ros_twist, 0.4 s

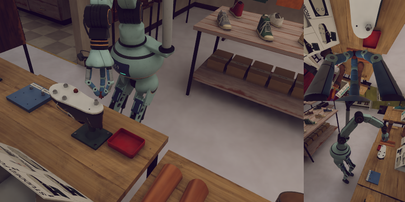R 498 348 1048, 25 25 -94, -91 38 -15, 8, tips 0 -12 147, 11 6 146, -10 6 146. Base. Camera 946 901 1561, -64 -47 -61, -63 77 6

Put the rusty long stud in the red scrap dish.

twist: {linear: {x: -0.060, y: 0.112, z: -0.033}, angular: {x: 0.87, y: 0.32, z: -1.63}}
gripper: {position: 0.000}
thumb: {thumb_x: 0.000, thumb_y: 0.000, thumb_z: 0.000}
index: {index_x: 0.000, index_y: 0.000, index_z: 0.000}
middle: {middle_x: 0.000, middle_y: 0.000, middle_z: 0.000}
cmd_vel: {linear: {x: 0.000, y: 0.000}, angular: {z: 0.000}}
